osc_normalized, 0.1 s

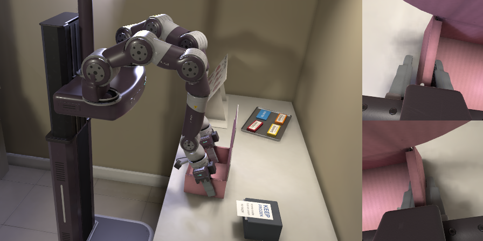R 473 -198 826, 44 -2 -90, -4 -100 0, 13. L 474 31 825, 44 -2 -90, -4 -100 1, 32. Base. Camera 443 -1275 1667, -9 88 -46, 99 14 8

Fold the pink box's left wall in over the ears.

[-0.052, 0.001, 0.081, 0.000, 0.000, 0.000, 0.31, -0.043, -0.007, 0.099, 0.000, 0.000, 0.000, 0.32, 0.000, 0.000, 0.000]
